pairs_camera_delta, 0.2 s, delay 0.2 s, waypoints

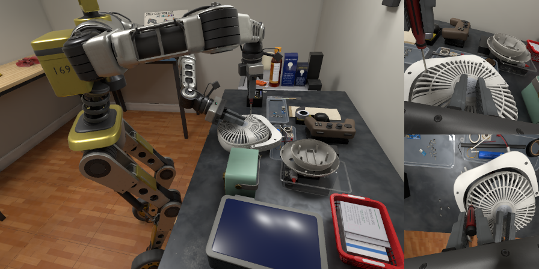R 181 -151 822, 9 82 57, 7 57 -82, 14. L 140 -50 804, 92 40 -3, -27 57 -78, 16. Base. Camera 1271, -8 -82 -57

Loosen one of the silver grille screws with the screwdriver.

R: position x=+1 y=+6 z=+2 rotation rx=-5.2 ry=-46.7 rz=-32.1 grip=-14 | L: position x=+0 y=+7 z=+7 rotation rx=+0.6 ry=-1.0 rz=+1.3 | base forward=+0 left=+0 turn_left=+0.0
